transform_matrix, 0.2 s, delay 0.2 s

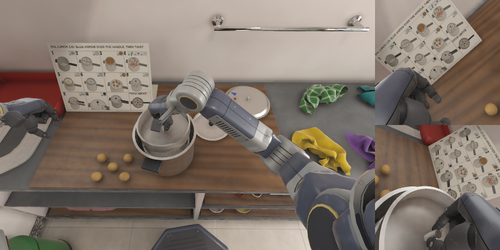R 458 16 208, 0 -2 -100, 73 69 -1, 2, tips 16 35 124, 16 59 125, 6 45 62, -10 42 56, -22 42 51. L 460 337 256, 0 0 -100, -96 27 0, 14, tips 15 -26 124, 15 -67 125, 7 -44 74, -10 -40 66, -21 -40 59. Base. Head -8 54. Camera 106 -9 694, 57 -9 -82, -15 -99 0
right matrix: -0.689 0.725 -0.001 0.458 0.725 0.689 -0.021 0.016 -0.014 -0.015 -1.000 0.208; gripper: 0.002; thumb: 0.016 0.035 0.124; index: 0.016 0.059 0.125; middle: 0.006 0.045 0.062; ring: -0.010 0.042 0.056; little: -0.022 0.042 0.051
left matrix: -0.265 -0.964 0.001 0.460 -0.964 0.265 0.002 0.337 -0.002 0.000 -1.000 0.256; gripper: 0.014; thumb: 0.015 -0.026 0.124; index: 0.015 -0.067 0.125; middle: 0.007 -0.044 0.074; ring: -0.010 -0.040 0.066; little: -0.021 -0.040 0.059
base: 0.000 0.000 0.000
head: -0.148 0.951

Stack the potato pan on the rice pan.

right matrix: -0.689 0.725 0.000 0.458 0.724 0.689 -0.025 0.016 -0.018 -0.017 -1.000 0.165; gripper: 0.000; thumb: 0.020 0.063 0.111; index: 0.022 0.031 0.112; ring: -0.011 0.042 0.057; little: -0.021 0.041 0.052
left thumb: 0.015 -0.027 0.124; ring: -0.010 -0.040 0.065
head: -0.146 0.951
